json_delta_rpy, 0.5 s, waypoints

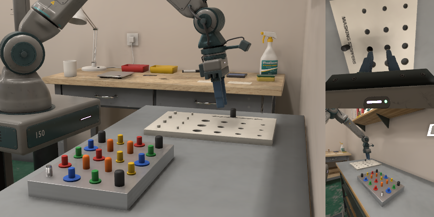R 576 213 81, 18 2 -98, 15 -99 1, 31. Camera 941 -878 315, -44 87 -22, 89 45 0

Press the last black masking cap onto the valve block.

{"arm": {"position": {"x": 0.2, "y": 100.8, "z": -6.2}, "rotation": {"roll": 0.4, "pitch": -0.1, "yaw": 0.5}}}
